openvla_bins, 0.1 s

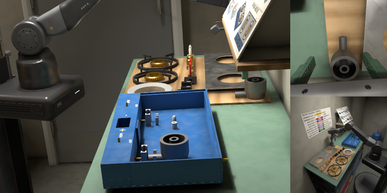R 322 -85 1597, 8 94 33, 5 -34 94, 92. Base. Camera 1416, -8 -94 -34

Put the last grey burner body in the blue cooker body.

137 128 132 128 128 128 213 128 128 128
